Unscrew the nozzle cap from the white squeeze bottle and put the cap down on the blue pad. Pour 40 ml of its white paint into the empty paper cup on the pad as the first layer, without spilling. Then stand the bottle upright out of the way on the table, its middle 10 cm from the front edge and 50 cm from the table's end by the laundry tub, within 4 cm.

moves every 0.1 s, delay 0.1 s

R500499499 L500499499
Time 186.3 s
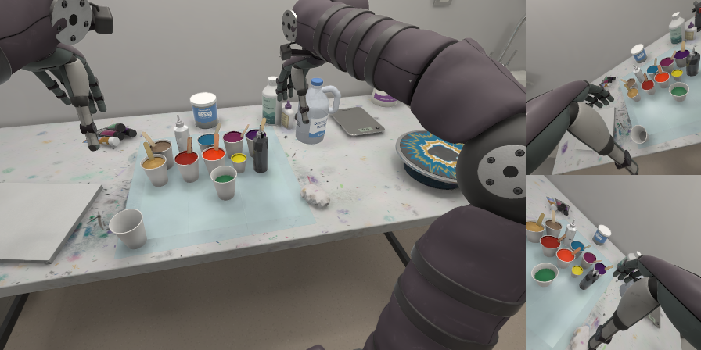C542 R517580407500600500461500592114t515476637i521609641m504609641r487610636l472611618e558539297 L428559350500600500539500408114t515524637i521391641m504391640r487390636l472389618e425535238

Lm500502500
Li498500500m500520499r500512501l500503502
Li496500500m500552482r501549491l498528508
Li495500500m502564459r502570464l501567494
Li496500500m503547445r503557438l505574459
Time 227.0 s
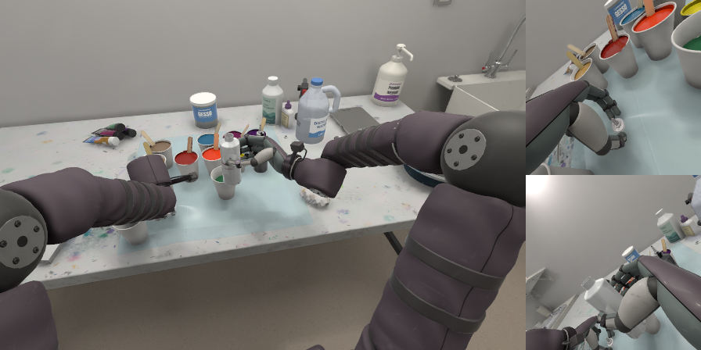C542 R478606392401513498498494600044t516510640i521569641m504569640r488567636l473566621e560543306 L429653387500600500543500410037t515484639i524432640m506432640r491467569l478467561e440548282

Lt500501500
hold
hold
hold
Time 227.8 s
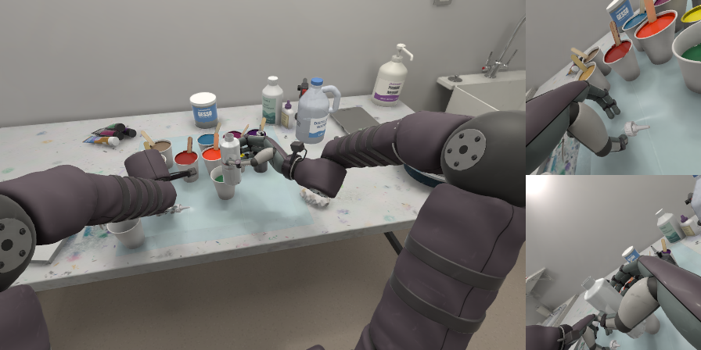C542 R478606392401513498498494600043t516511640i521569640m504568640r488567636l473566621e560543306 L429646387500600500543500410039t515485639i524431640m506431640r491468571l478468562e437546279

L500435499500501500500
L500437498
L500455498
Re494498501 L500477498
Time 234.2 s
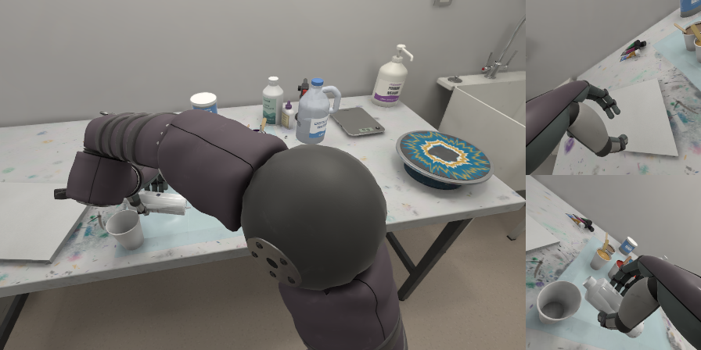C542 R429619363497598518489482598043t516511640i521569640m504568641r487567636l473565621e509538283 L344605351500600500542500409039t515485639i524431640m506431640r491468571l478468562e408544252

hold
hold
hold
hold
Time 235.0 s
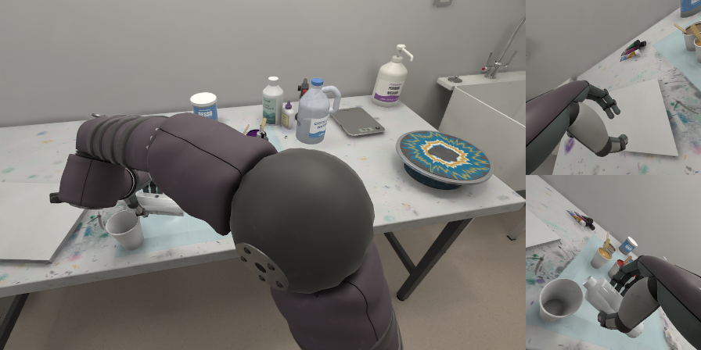C542 R429620361503598519488482598043t516511640i521569640m504568641r487567636l473565621e508538283 L344605351500600500542500409039t515485639i524431640m506431640r491468571l478468562e408544252

R494504492501500489500 L502498499
R494501494501500489500
R496498496501500489500
R497496498500500490500
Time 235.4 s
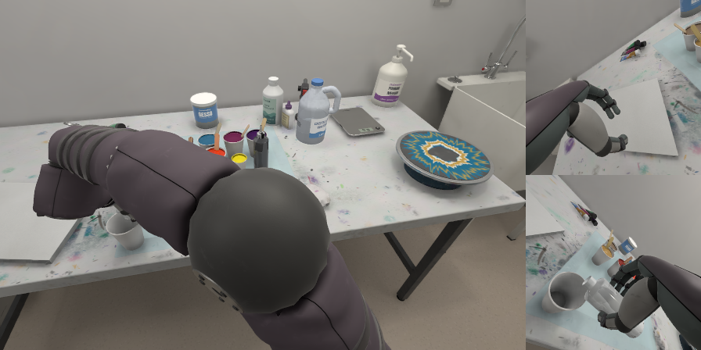C542 R427622359515597520486482597043t516511640i521569640m504568641r487567636l473565621e500541281 L344605351500600500542500409039t515485639i524431640m506431640r491468571l478468562e408544252

R499496499500500493500
R500497499500500496500
R501498499
hold
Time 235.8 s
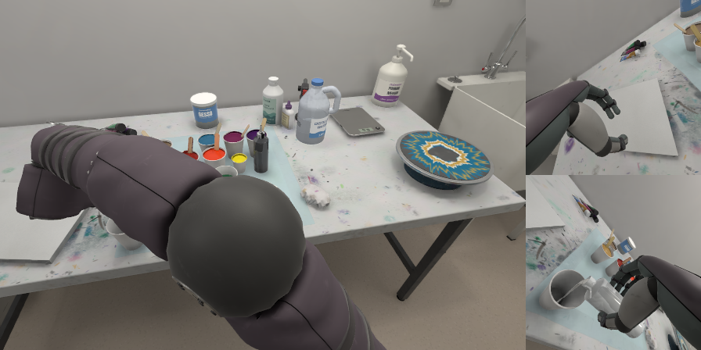C542 R426621359523595520484483597043t516511640i521569640m504568641r487567636l473565621e496543281 L344605351500600500542500409039t515485639i524431640m506431640r491468571l478468562e408544252

hold
hold
hold
hold
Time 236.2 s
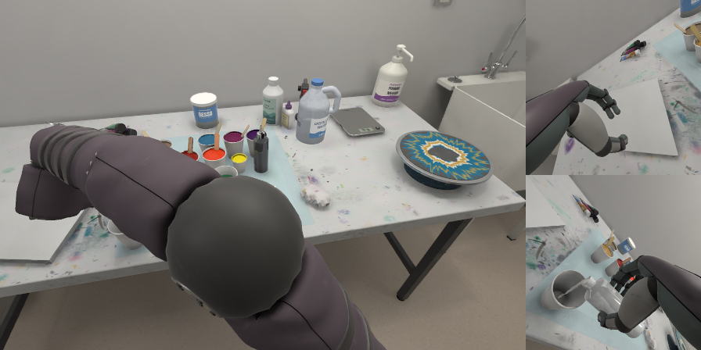C542 R426621359523595520484483597043t516511640i521569640m504568641r487567636l473565621e496543281 L344605351500600500542500409039t515485639i524431640m506431640r491468571l478468562e408544252

hold
hold
hold
hold
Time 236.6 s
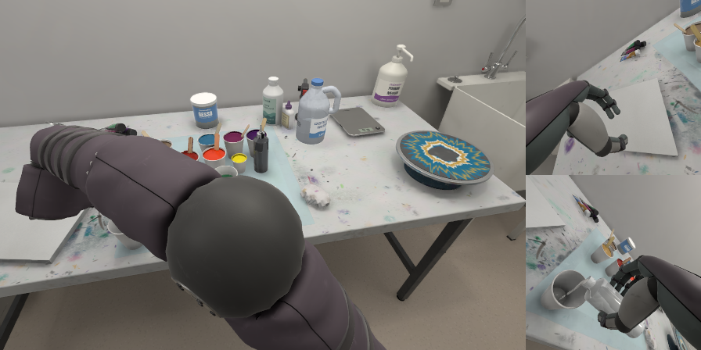C542 R426621359523595520484483597043t516511640i521569640m504568641r487567636l473565621e496543281 L344605351500600500542500409039t515485639i524431640m506431640r491468571l478468562e408544252

hold
R500497499500500497500
R499496499500500495500
R499497499500500495500
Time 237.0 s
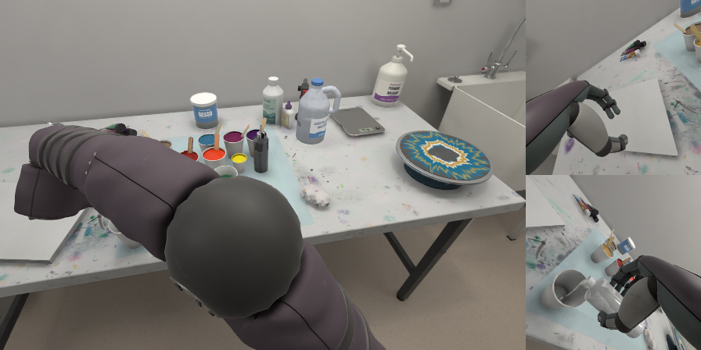C542 R426620359526594520484484597043t516511640i521569640m504568641r487567636l473565621e495544281 L344605351500600500542500409039t515485639i524431640m506431640r491468571l478468562e408544252

hold
hold
hold
hold
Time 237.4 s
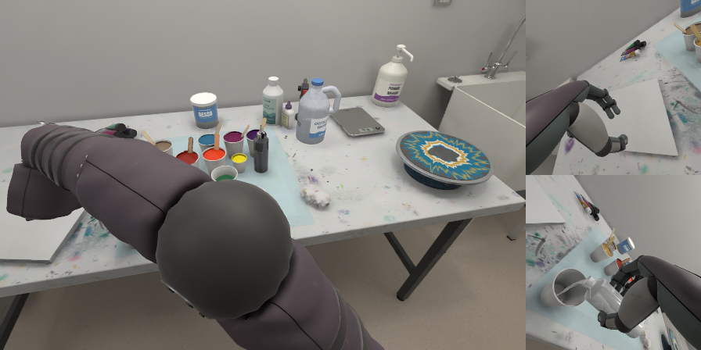C542 R426620358528594520483484597043t516511640i521569640m504568641r487567636l473565621e494544281 L344605351500600500542500409039t515485639i524431640m506431640r491468571l478468562e408544252

hold
hold
hold
hold
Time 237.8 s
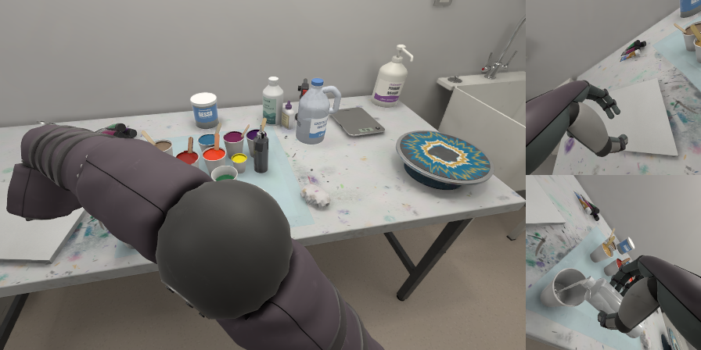C542 R426620358528594520483484597043t516511640i521569640m504568641r487567636l473565621e494544281 L344605351500600500542500409039t515485639i524431640m506431640r491468571l478468562e408544252

hold
hold
hold
hold
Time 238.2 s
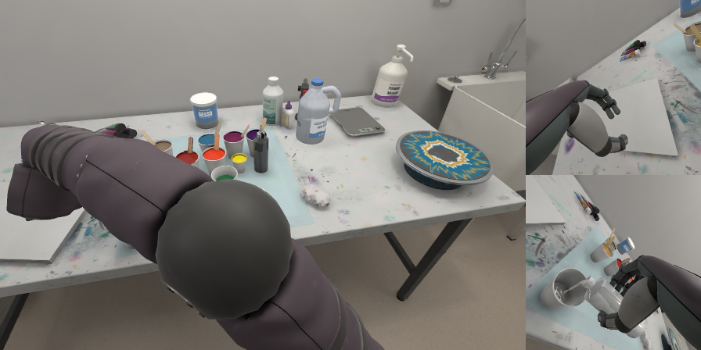C542 R426620358528594520483484597043t516511640i521569640m504568641r487567636l473565621e494544281 L344605351500600500542500409039t515485639i524431640m506431640r491468571l478468562e408544252

hold
R504502500500500508500
R506504500500500516500
R509500500499500521500
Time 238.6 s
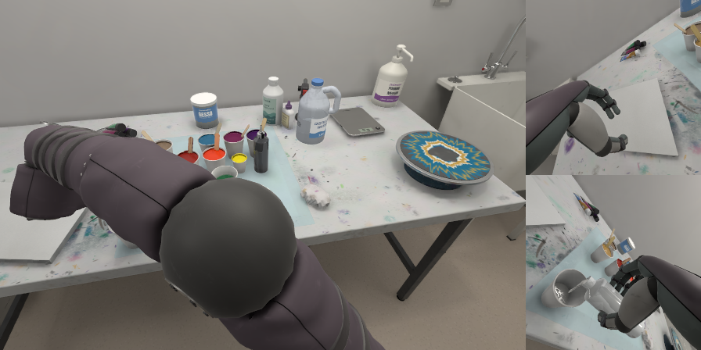C542 R426621359521596520485483597043t516511640i521569640m504568641r487567636l473565621e498542281 L344605351500600500542500409039t515485639i524431640m506431640r491468571l478468562e408544252

R508494499499500520500e531486498
R506491499499500516500
R504491499499500512500
hold
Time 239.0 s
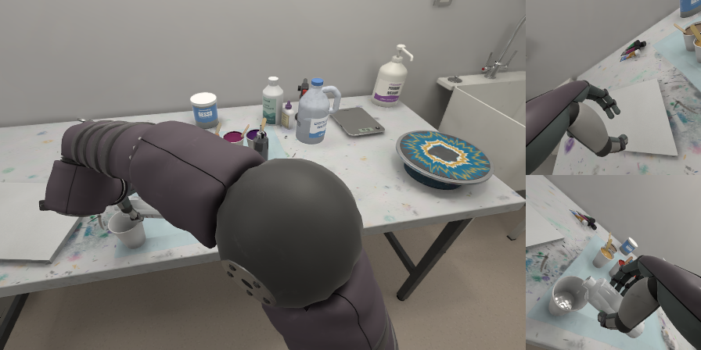C542 R427620358500598519488482598043t516511640i521569640m504568641r487567636l473565621e507538281 L344605351500600500542500409039t515485639i524431640m506431640r491468571l478468562e408544252

R502496500500500503500
hold
hold
hold
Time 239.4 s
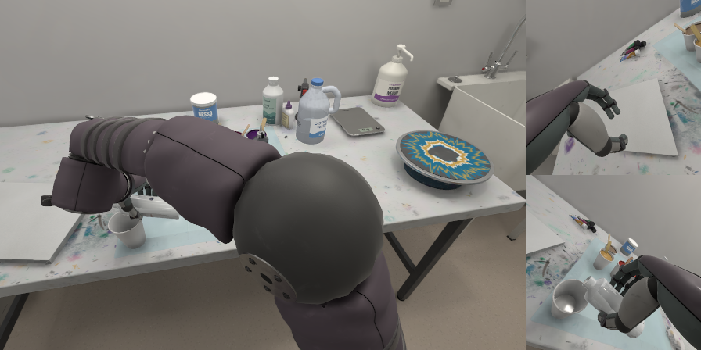C542 R427619359498598518489481598043t516511640i521569640m504568641r487567636l473565621e508538281 L344605351500600500542500409039t515485639i524431640m506431640r491468571l478468562e408544252

hold
hold
hold
hold
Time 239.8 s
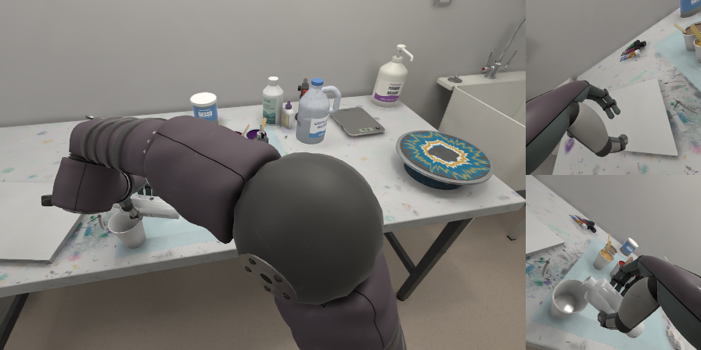C542 R427619359498598518489481598043t516511640i521569640m504568641r487567636l473565621e508538281 L344605351500600500542500409039t515485639i524431640m506431640r491468571l478468562e408544252

hold
hold
hold
hold
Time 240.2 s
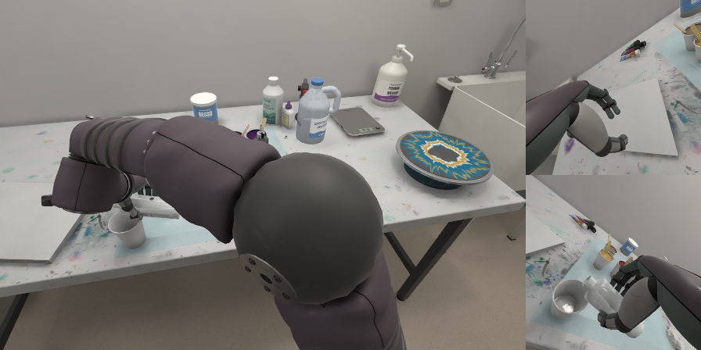C542 R427619359498598518489481598043t516511640i521569640m504568641r487567636l473565621e508538281 L344605351500600500542500409039t515485639i524431640m506431640r491468571l478468562e408544252

hold
hold
hold
R502497499500500503500
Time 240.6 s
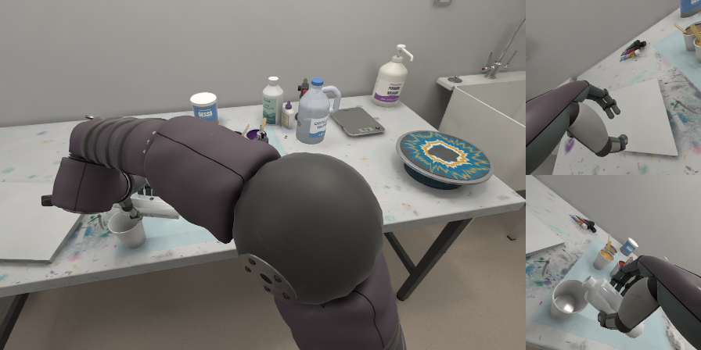C542 R427619359498598518489481598043t516511640i521569640m504568641r487567636l473565621e508538281 L344605351500600500542500409039t515485639i524431640m506431640r491468571l478468562e408544252

R504494499500500507500
R506489500500500514500
R507485500499499519500
R508483500499499522500
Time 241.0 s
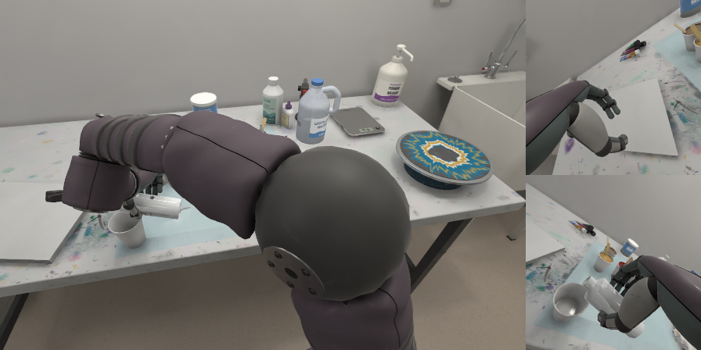C542 R428616359484597518491480598043t516511640i521569640m504568641r487567636l473565621e515536281 L344605351500600500542500409039t515485639i524431640m506431640r491468571l478468562e408544252

R507483499499499523500
R508484499499499523500e533494498
R509485500499499523500
R511486500499500523500
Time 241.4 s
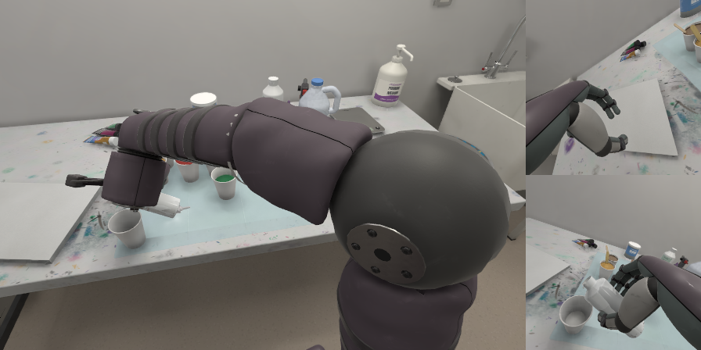C542 R428611359461591516495480598043t516511640i521569640m504568641r487567636l473565621e525534282 L344605351500600500542500409039t515485639i524431640m506431640r491468571l478468562e408544252

R512487500499500523500
R513488500499500523500
R513490500499500522500
R515492501499500519500e496498472
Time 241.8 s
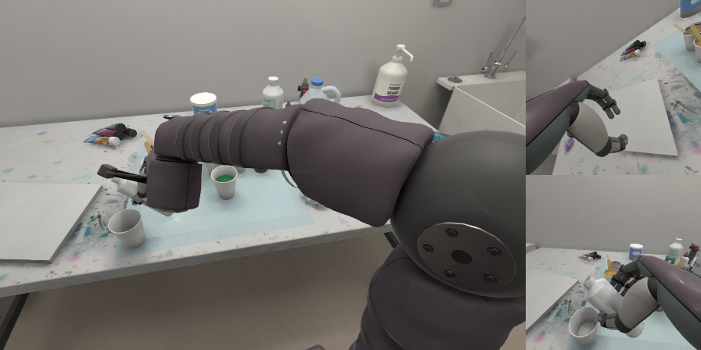C542 R431606359435574515501481598043t516511640i521569640m504568641r487567636l473565621e535532279 L344605351500600500542500409039t515485639i524431640m506431640r491468571l478468562e407544252

R517498502498500515500e473500456
R522498504498501514500e449507438
R536497508499502513500e443513440
R551496514500502514500e457512460
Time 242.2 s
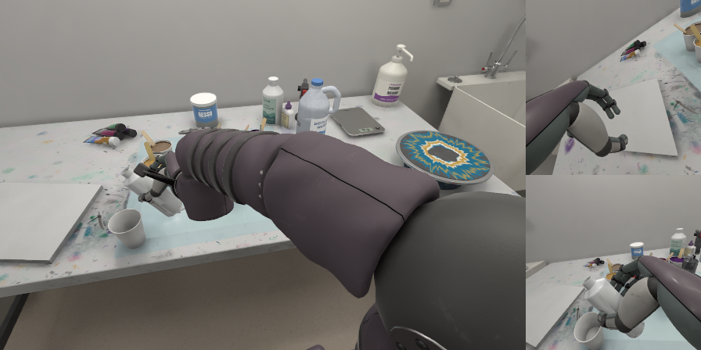C542 R437605361423562513504484599043t516511640i521569640m504568641r487567636l473565621e522534261 L344605351500600500542500409039t515485639i524431640m506431640r491468571l478468562e408544252

R562497518501502514500e480505489
R566500520501502514500e498499511
R566502520501502513500e511495524
R565504520500502513500e520493532
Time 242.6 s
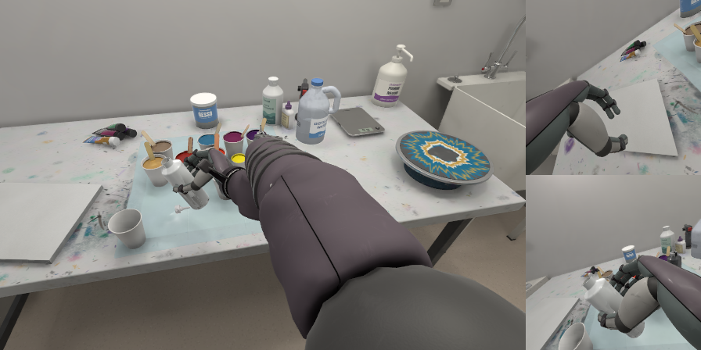C542 R458604368414549516509484598043t516511640i521569640m504568641r487567636l473565621e519535260 L344605351500600500542500409039t515485639i524431640m506431640r491468571l478468562e407544252

R565504519500502513500e529493538
R565504519500502513500e537494541
R565504519500502513500e544496543
R565504519500502513500e551499542
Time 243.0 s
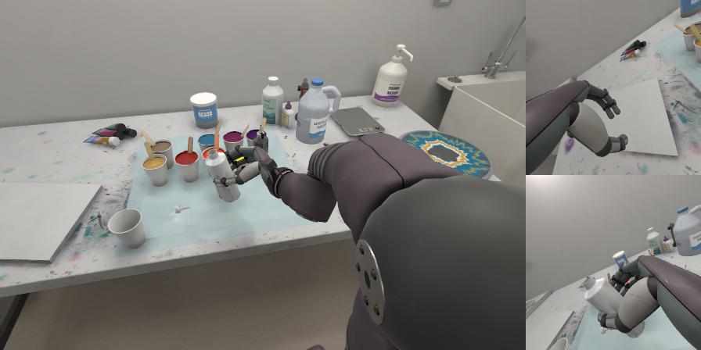C542 R480605375408535517514487598043t516511640i521569640m504568641r487567636l473565621e530532273 L344605351500600500542500409039t515485639i524431640m506431640r491468571l478468562e407544252

R565504519500503513500e557503539
R565505518500503513500e560508533
R564506516500506510500e551509524
R564507514500509507500e538509515
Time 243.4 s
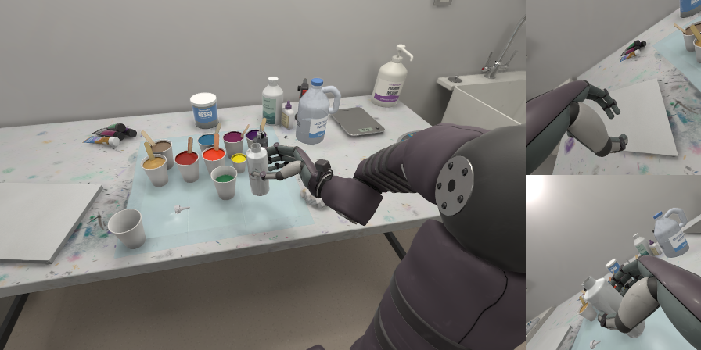C542 R502606382404520521519489598043t516511640i521569640m504568641r487567636l473565621e549534286 L344605351500600500542500409039t515485639i524431640m506431640r491468571l478468562e407544252

R563508511500513504500
R562510508500516502500
R562511507500518501500e503502506
R562511507500519500500e506502506
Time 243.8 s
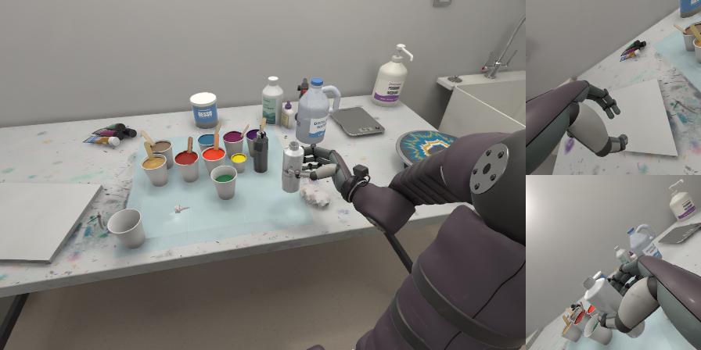C542 R524609387409517538537490593043t516511640i521569640m504568641r487567636l473565621e555535288 L344605351500600500542500409039t515485639i524431640m506431640r491468571l478468562e407544252

R563511508500519500500e509503507
R562511508500519500500e514505506
R562511507500519500500
R561511507500519500500
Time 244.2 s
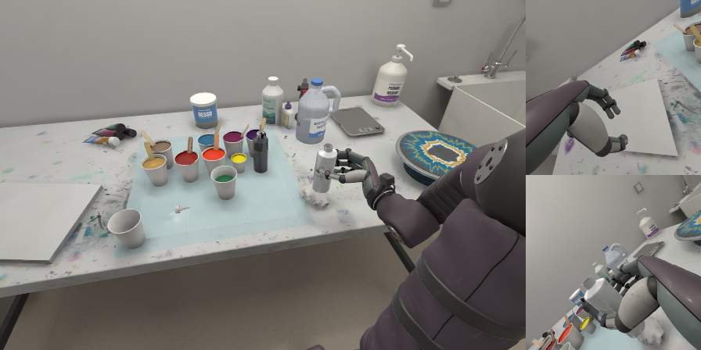C542 R547614392420517557557490582043t516511640i521569640m504568641r487567636l473565621e559537290 L344605351500600500542500409039t515485639i524431640m506431640r491468571l478468562e407544252

R561511508500519500500
R561512508500519500500
R559514508500517500500
R554518507500516500500
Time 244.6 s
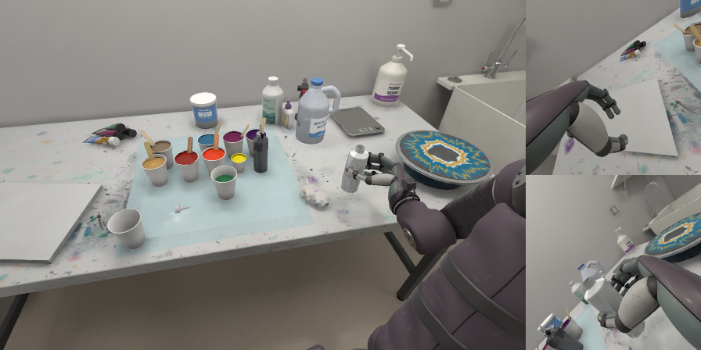C542 R569618396435517574573490567043t516511640i521569640m504568641r487567636l473565621e571541289 L344605351500600500542500409039t515485639i524431640m506431640r491468571l478468562e407544252

R544528506500511500500
R532536504500507500500
R519536502
R508529501
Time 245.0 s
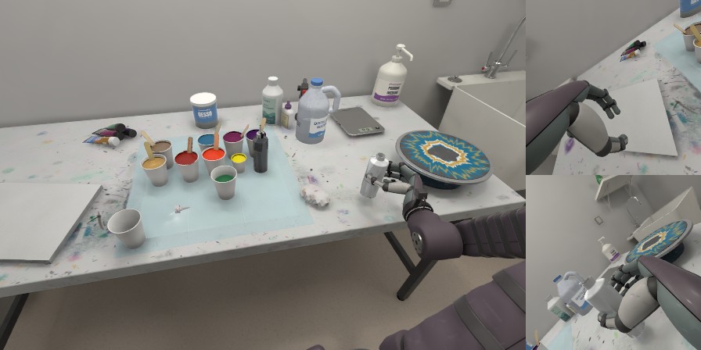C542 R582629399443517580580490559043t516511640i521569640m504568641r487567636l473565621e593554286 L344605351500600500542500409039t515485639i524431640m506431640r491468571l478468562e407544252

R502518500e527525495
R500510499e518517494
R500504498e510509494
hold
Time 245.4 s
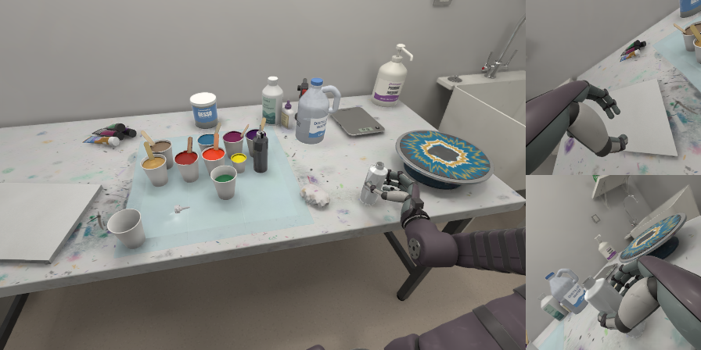C542 R583634399443517580580490559043t516511640i521569640m504568641r487567636l473565621e601561284 L344605351500600500542500409039t515485639i524431640m506431640r491468571l478468562e407544252

hold
hold
hold
hold
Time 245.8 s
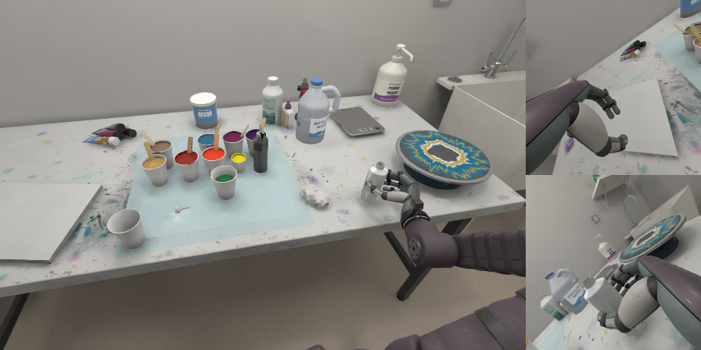C542 R583634399443517580580490559043t516511640i522569640m504568641r487567636l473565621e601561284 L344605351500600500542500409039t515485639i524431640m506431640r491468571l478468562e407544252

hold
hold
R500499499
hold
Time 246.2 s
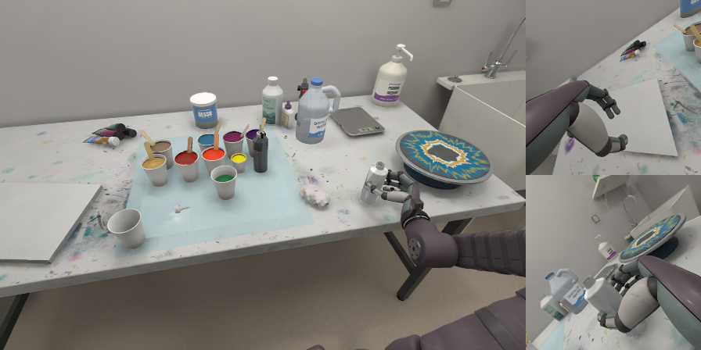C542 R583634399443517580580490559043t516511640i522569640m504568641r487567636l473565621e601561284 L344605351500600500542500409039t515485639i524431640m506431640r491468571l478468562e407544252

hold
hold
hold
hold
